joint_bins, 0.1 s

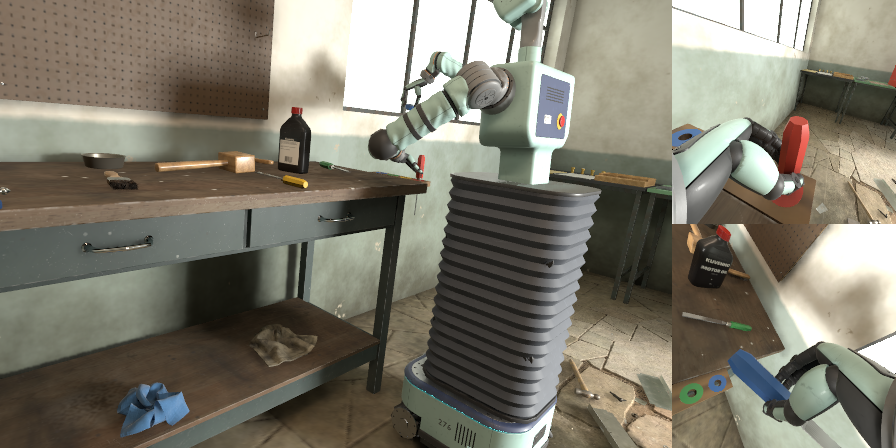R joints 84 58 -51 102 103 -94 65, 539 -126 1157, 0 0 -100, 91 42 0, 20, tips 12 20 104, 18 51 105, 4 52 105. L joints 47 32 -53 92 112 -54 25, 400 -55 915, -58 -54 -61, -68 73 0, 19, tips 13 -23 104, 18 -53 105, 3 -55 105. Torso joints 285. Base. Camera -593 1410 1085, 68 -70 -23, -70 -71 9

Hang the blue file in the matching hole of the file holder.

128 128 128 128 128 128 128 14 128 128 128 128 128 128 128 128 128 127 128 128 127 128 128 127 12 128 132 130 128 126 129 128 126 129 128 128 128 128
